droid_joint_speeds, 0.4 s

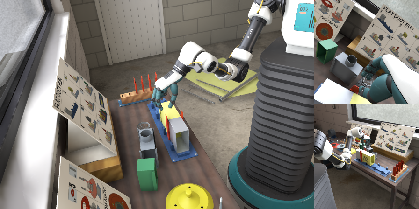R joints 35 6 92 -13 -83 32, 610 -324 976, 20 2 -98, 81 -56 15, 22, tips 15 28 124, 23 66 125, 6 66 125, -10 41 62, -22 39 56. Torso joints 353. Base. Camera 1207 197 1521, -60 -57 -56, -63 77 -10

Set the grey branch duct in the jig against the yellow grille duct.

[0.04, 0.00, 0.02, 0.00, -0.06, -0.02, 0.28, 0.001, -0.034, 0.000, 0.000, 0.034, 0.000, 0.001, 0.034, 0.002, 0.000, 0.000, 0.008, 0.001, -0.001, 0.003, 0.000, 0.000, 0.000, 0.000]
